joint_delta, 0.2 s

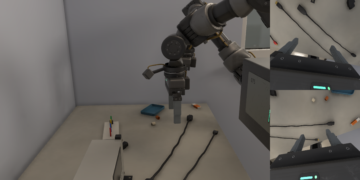R joints 144 30 -101 130 -76 43 -158, 370 -202 218, 7 -6 -100, -23 -97 4, 73. L joints 154 5 -135 109 -36 50 -168, 448 94 207, 0 0 -100, 0 -100 0, 110. Torso joints 550. Base. Camera 557 866 519, 2 -96 -29, -100 0 -4

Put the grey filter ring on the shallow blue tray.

R521467370433538432483467 L500500500499500501500500 B500500500
